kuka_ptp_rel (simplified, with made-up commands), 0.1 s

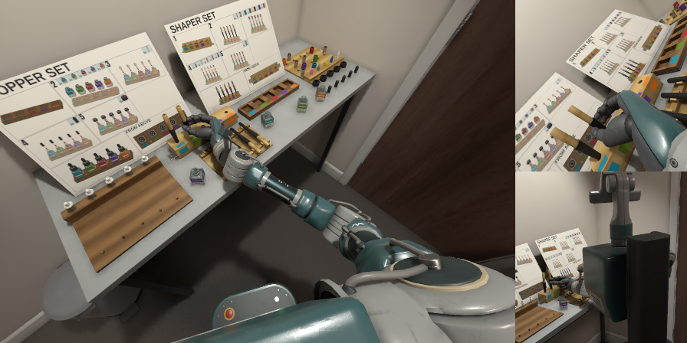R joints 26 20 -46 98 -29 -27 149, 629 69 87, 50 87 -5, 87 -50 -1, 13, tips 16 32 125, 24 61 126, 7 60 126, -10 42 59, -22 41 54. Torso joints 644. Base. Camera 121 -20 533, 53 -14 -83, -25 -97 0

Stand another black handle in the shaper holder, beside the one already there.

GRIP(16.9)
SET_thumb({thumb_x 0.0, thumb_y -1.0, thumb_z -0.2})
SET_index({index_x -0.2, index_y 1.4, index_z 0.1})
SET_middle({middle_x 0.0, middle_y 1.4, middle_z -0.2})
